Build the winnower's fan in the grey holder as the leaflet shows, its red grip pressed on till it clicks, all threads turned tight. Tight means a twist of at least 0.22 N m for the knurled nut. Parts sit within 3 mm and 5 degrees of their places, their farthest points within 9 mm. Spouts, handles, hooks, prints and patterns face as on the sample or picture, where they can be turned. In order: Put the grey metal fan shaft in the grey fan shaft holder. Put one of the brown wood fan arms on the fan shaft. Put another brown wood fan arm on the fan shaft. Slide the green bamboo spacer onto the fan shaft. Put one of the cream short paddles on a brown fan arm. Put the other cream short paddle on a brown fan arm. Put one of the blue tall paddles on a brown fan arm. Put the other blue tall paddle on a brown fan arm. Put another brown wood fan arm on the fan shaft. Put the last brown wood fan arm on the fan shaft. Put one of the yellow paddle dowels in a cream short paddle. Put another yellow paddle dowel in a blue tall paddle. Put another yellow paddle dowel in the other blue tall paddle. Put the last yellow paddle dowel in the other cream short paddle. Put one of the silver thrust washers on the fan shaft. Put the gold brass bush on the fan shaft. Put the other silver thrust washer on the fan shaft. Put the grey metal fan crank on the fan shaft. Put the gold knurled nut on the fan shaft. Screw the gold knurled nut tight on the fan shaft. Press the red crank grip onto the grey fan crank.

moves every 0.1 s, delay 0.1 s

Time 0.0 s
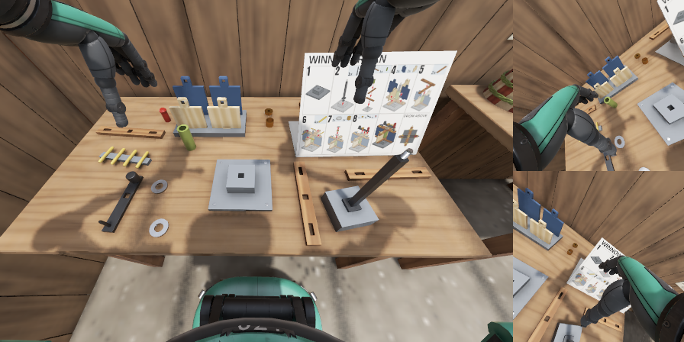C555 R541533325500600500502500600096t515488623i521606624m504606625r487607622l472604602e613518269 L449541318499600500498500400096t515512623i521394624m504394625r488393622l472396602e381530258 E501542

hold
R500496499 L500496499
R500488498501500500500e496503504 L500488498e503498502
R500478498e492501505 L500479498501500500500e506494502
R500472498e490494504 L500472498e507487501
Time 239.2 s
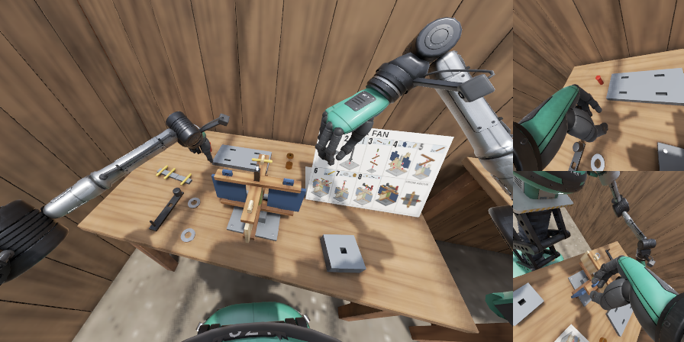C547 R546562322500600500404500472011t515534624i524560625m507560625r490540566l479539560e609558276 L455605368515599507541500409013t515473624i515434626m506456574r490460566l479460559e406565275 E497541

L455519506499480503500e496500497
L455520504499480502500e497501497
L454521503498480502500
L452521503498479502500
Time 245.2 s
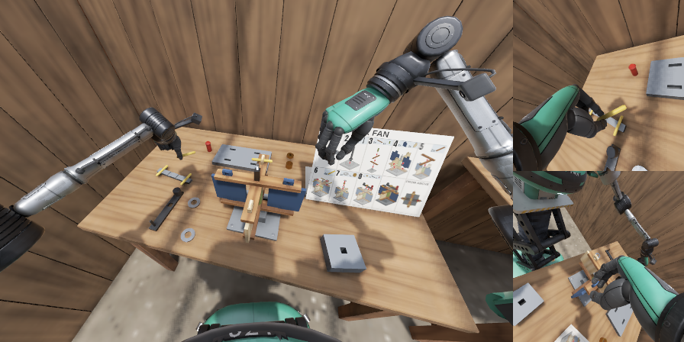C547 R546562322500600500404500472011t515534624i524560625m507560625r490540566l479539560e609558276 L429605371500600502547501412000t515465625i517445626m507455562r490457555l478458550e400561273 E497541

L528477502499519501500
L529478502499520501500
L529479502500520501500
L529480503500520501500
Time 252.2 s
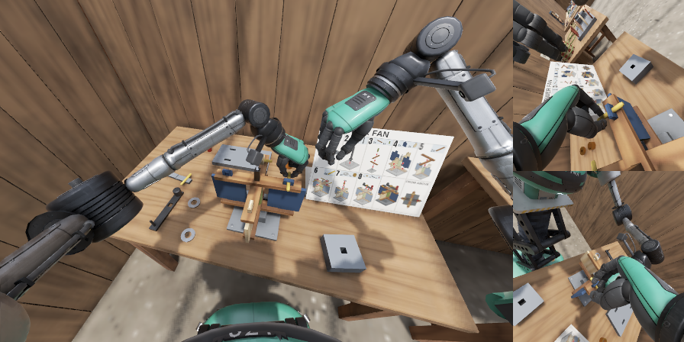C547 R546562322500600500404500472011t515534624i524560625m507560625r490540566l479539560e609558276 L526593335504599516401501516000t515465624i516445626m507455562r490457555l478458550e434563290 E497541

hold
hold
hold
L500500500t501495499i501505499
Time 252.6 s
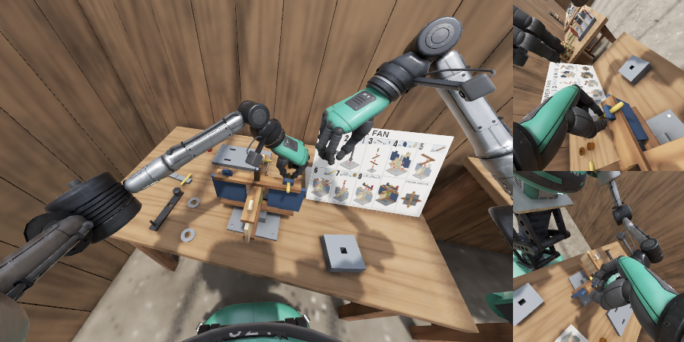C547 R546562322500600500404500472011t515534624i524560625m507560625r490540566l479539560e609558276 L526593334504599516401501516000t515465624i516445626m507455562r490457555l478458550e433563289 E497541

L500501500t500499500i500501500
L500500500t500501500i500499500
L500499500t500502500
L500494501t500502499i500498499
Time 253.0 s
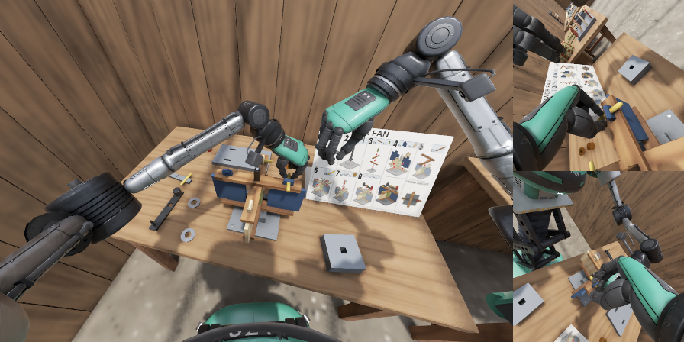C547 R546562322500600500404500472011t515534624i524560625m507560625r490540566l479539560e609558276 L526593334504599516401501516003t515467625i516444627m507455562r490457555l478458550e433563289 E497541

L500489502t500503500i499497500
L500485504500499500500t500508500i499490499m500501504r500502504l501502503
L498484506499497500500t500506500l500501503
L491486510499493500500t500502500m500501508r500502507l501502506
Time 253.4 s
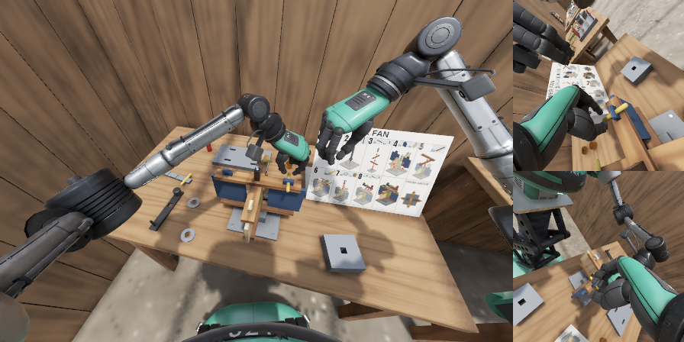C547 R546562322500600500404500472011t515534624i524560625m507560625r490540566l479539560e609558276 L526589335503599516401501515011t515472624i516438626m507456565r490458558l478459552e434562290 E497541

L483490514499489500500m500500505r500500504l500501503
L476493518499484500500m500499504r500500504
L473494519499482500500m500500502l500500502
L471495520499481500500m500500502r500500502
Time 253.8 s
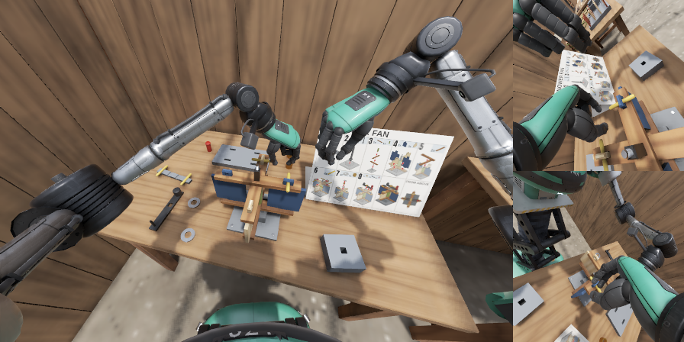C547 R546562322500600500404500472011t515534624i524560625m507560625r490540566l479539560e609558276 L518585341501599515400501498013t515473624i516433625m507456571r490459563l478460556e430560290 E497541

L472497519498480500500m500500502r500500502
L473499518498480500500l501500502e483496496
L474500517499480500500m499500502r500501501
L474500517499480500500
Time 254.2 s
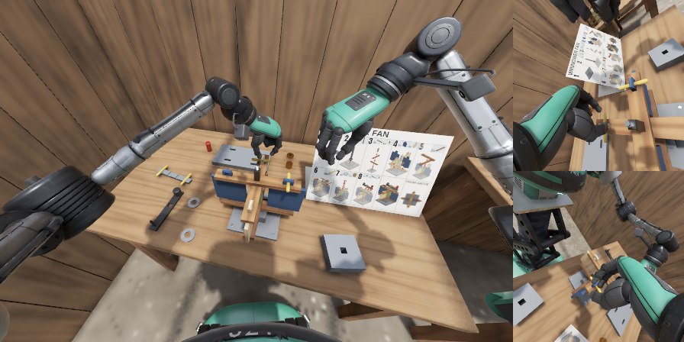C547 R546562322500600500404500472011t515534624i524560625m507560625r490540566l479539560e609558276 L507584349497599512405501470013t515473624i516433625m507456573r490459566l479460559e423559288 E497541

L475501516499480499500l500501501
L476501516499481499500
L476502515499481499500
L476503514498480500500
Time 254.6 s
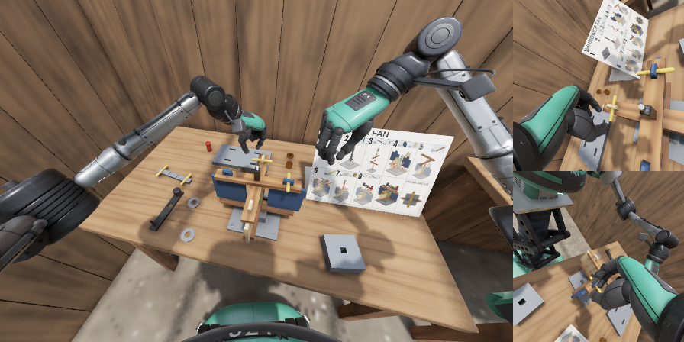C547 R546562322500600500404500472011t515534624i524560625m507560625r490540566l479539560e609558276 L496584355496599509416502445013t515473624i516433625m506456574r490460566l479461560e418559286 E497541

L476504513498480500500
L476505513499480499500
L476505513500481499500
L477506512500481499500
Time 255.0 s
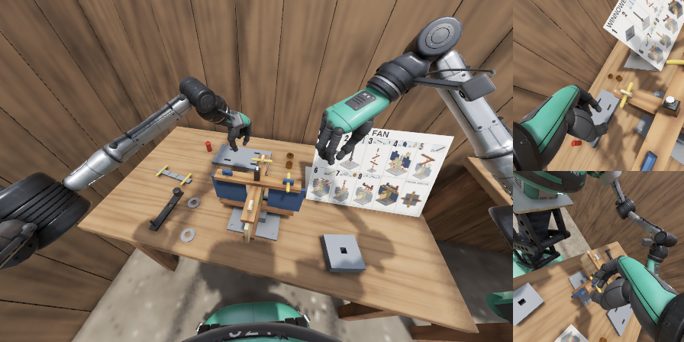C547 R546562322500600500404500472011t515534624i524560625m507560625r490540566l479539560e609558276 L486586361495600506435501424013t515473624i516433625m506456574r490460566l479461560e415559285 E497541

L476506512499480499500
L476507511499480499500
L477508511499480499500
L477509510499481499500
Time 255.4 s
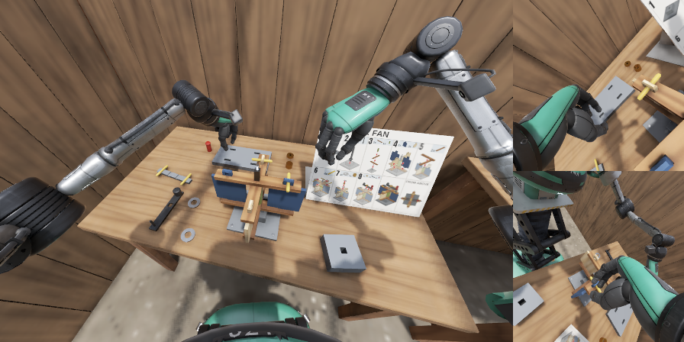C547 R546562322500600500404500472011t515534624i524560625m507560625r490540566l479539560e609558276 L477589365495600503459501409013t515473624i516433625m506456574r490460566l479461560e412560283 E497541

L477510509500481499500
L477510507500480499500
L477512506500480499500e496502496
L478513506500480499500
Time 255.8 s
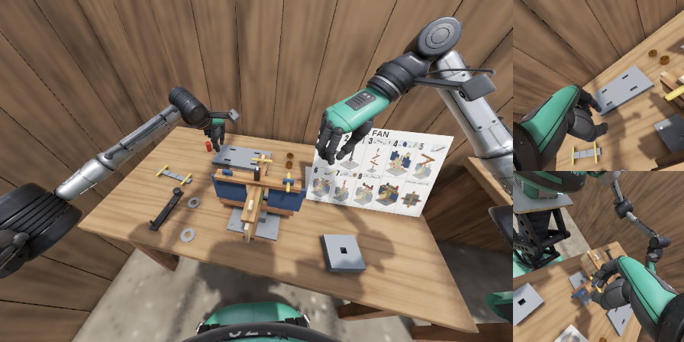C547 R546562322500600500404500472011t515534624i524560625m507560625r490540566l479539560e609558276 L467593369497600501486501401013t515473624i516433625m506456574r490460566l479461560e411562281 E497541

L478514505500481499500
L479515503500481498500
L478516501500480498500
L479518499500480499500
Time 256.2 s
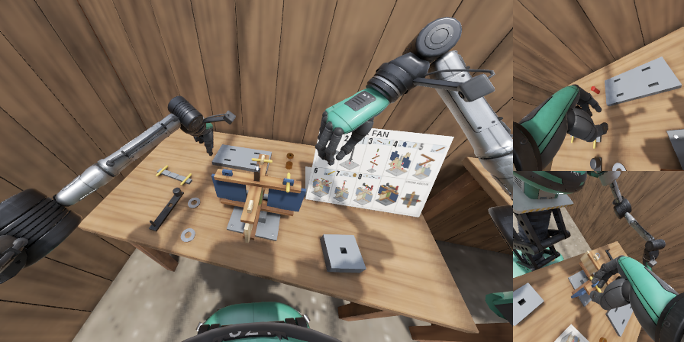C547 R546562322500600500404500472011t515534624i524560625m507560625r490540566l479539560e609558276 L458599371499600501513501401013t515473624i516433625m506456574r490460566l479461560e410564280 E497541

L479519498500480499500
L480520497501481499500
L480519495501480499500
L480520494501480499500
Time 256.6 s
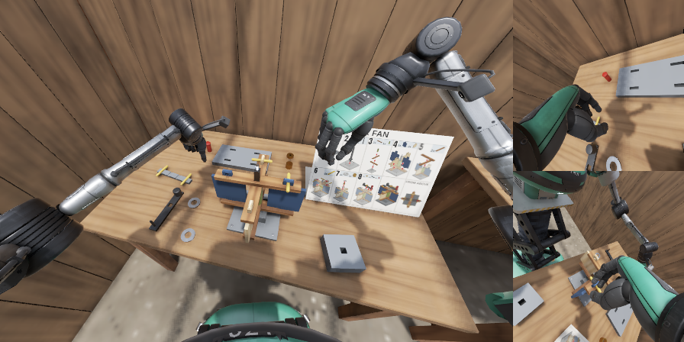C547 R546562322500600500404500472011t515534624i524560625m507560625r490540566l479539560e609558276 L450607370501600502540501409013t515473624i516433625m506456574r490460566l479461560e410567277 E497541

L480520493500480499500
L480521492500481499500e499506495
L479521492501481499500e499505495
L476520493501480499500
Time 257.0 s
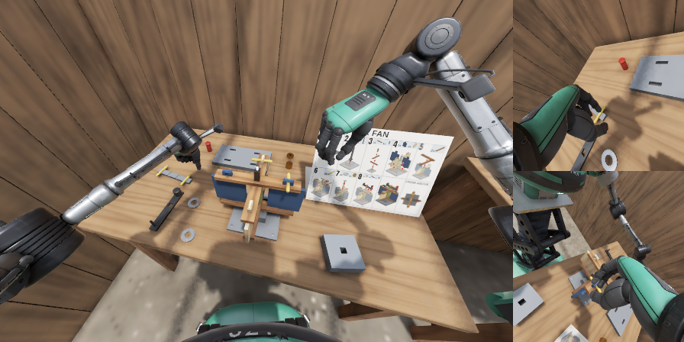C547 R546562322500600500404500472011t515534624i524560625m507560625r490540566l479539560e609558276 L442615367503600503564500423013t515473624i516433625m506456574r490460566l479461560e410570275 E497541

L474520494501480499500
L472519496501481499500
L471518499501481500500
L473515502501483500500
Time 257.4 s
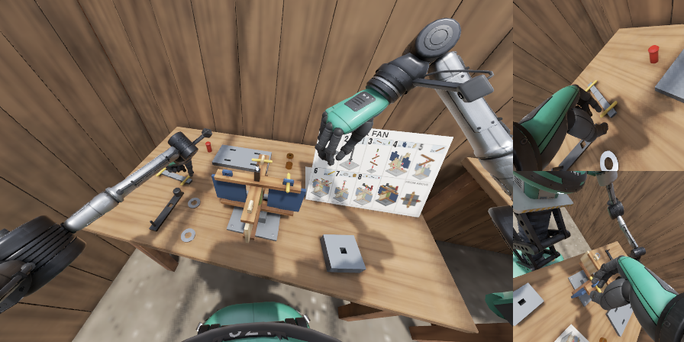C547 R546562322500600500404500472011t515534624i524560625m507560625r490540566l479539560e609558276 L430624365503600505583500444013t515473624i516433625m506456574r490460566l479461560e410573273 E497541

L476511503501486500500
L483507503501491500500
L489504502500494500500
L495501502
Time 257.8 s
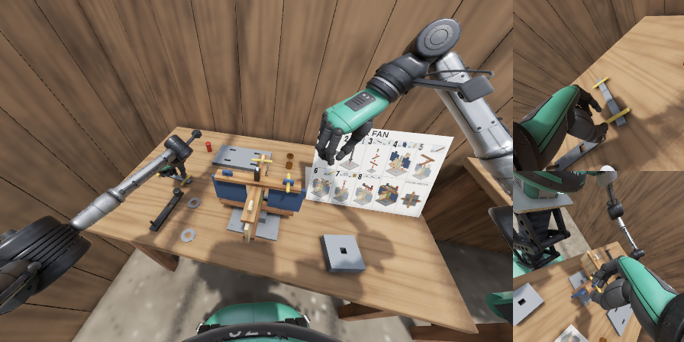C547 R546562322500600500404500472011t515534624i524560625m507560625r490540566l479539560e609558276 L422628366502600507591501459013t515473624i516433625m506456574r490460566l479461560e412574273 E497541

L498500501
hold
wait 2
L499503500
L499507500
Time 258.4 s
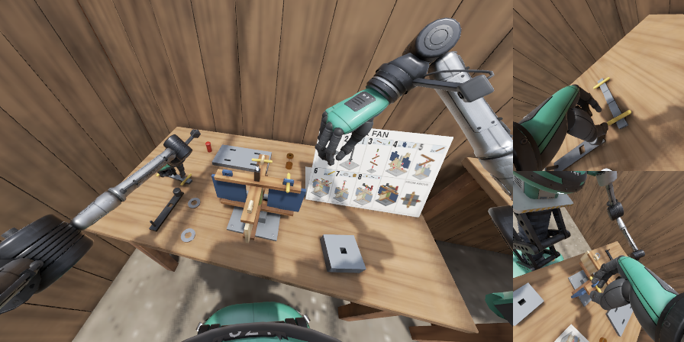C547 R546562322500600500404500472011t515534624i524560625m507560625r490540566l479539560e609558276 L421628367502600507592501461013t515473624i516433625m506456574r490460566l479461560e413574274 E497541

L500514500
L501519501501499500500
L500523501
L500522500
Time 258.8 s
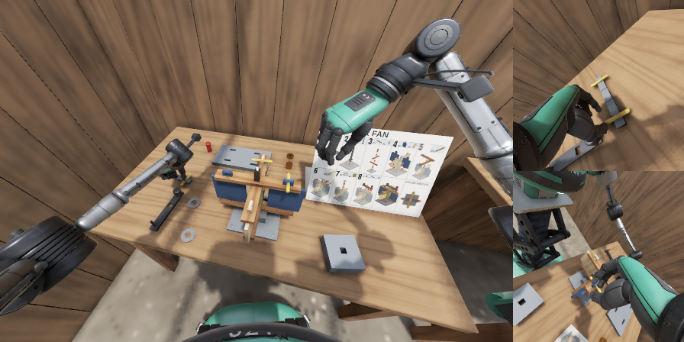C547 R546562322500600500404500472011t515534624i524560625m507560625r490540566l479539560e609558276 L421633367502600507592501461013t515473624i516433625m506456574r490460566l479461560e414575274 E497541

L500516499
L500510500
hold
L500501500
